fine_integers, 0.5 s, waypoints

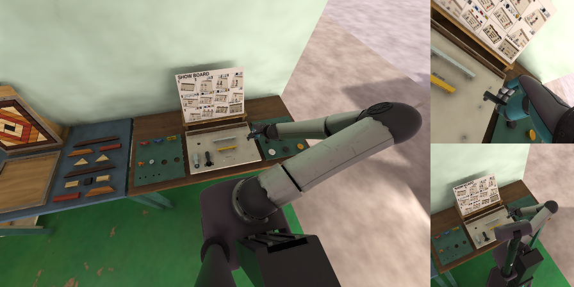R 438 -193 987, 0 0 -100, 100 0 0, 8, tips 15 36 124, 24 58 125, 6 59 125, -10 43 56, -22 42 51. Base. Head -12 60. Camera 7 138 1752, 49 -10 -87, -20 -98 0
43833,-19325,98695,22248,22148,-24,802,1509,3560,12413,2386,5845,12509,583,5879,12479,-1029,4286,5601,-2198,4190,5103,0,0,0,-2013,10494

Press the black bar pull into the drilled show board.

37826,-6750,97820,22150,22259,-10,0,1628,4816,12009,2270,5148,12310,612,5290,12287,-1066,4231,5575,-2156,4184,5100,-16,-27,-1,-2011,10494
